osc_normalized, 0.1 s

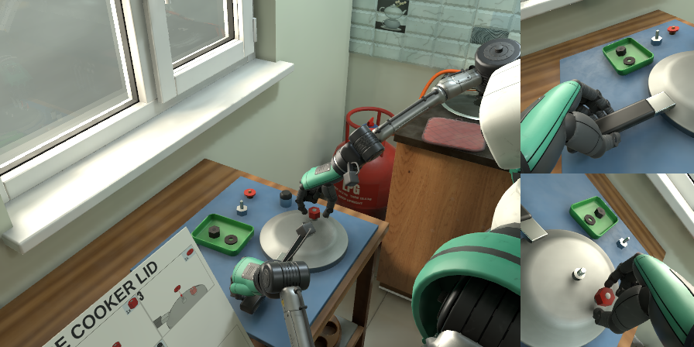R 515 -99 70, 0 -2 -100, 91 42 -1, 22, tips 15 21 124, 15 73 125, 7 44 74, -10 40 66, -21 39 60. L 477 146 45, 9 -40 -91, -99 -12 -4, 26, tips 15 -25 124, 21 -66 125, 4 -66 125, -12 -66 121, -28 -64 109. Base. Camera -2 690 819, 54 -62 -56, -76 -64 -3

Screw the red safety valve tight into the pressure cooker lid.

[0.000, 0.000, 0.000, -0.002, -0.001, 0.192, 0.55, 0.000, 0.000, 0.000, 0.000, 0.000, 0.000, 0.000, 0.000, 0.000, 0.000, 0.000, 0.000, 0.000, 0.000, 0.000, 0.000, 0.000, 0.000, 0.000, 0.000, 0.000, 0.77, 0.000, 0.000, 0.000, 0.000, 0.000, 0.000, 0.000, 0.000, 0.000, 0.000, 0.000, 0.000, 0.000, 0.000, 0.000, 0.000, 0.000, 0.000]
